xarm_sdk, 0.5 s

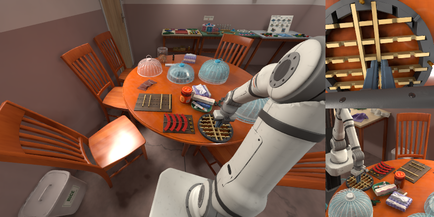R 466 -60 25, -1 0 -100, 21 -98 0, 5. Camera 0 171 597, 66 18 -73, 26 -96 0
arm.set_servo_cartesian([466.4, -60.2, 24.7, -179.9, 0.5, 12.4])
arm.set_gripper_position(36)

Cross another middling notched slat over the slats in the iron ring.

arm.set_servo_cartesian([466.8, -60.2, 35.3, -179.9, 0.0, 12.4])
arm.set_gripper_position(152)
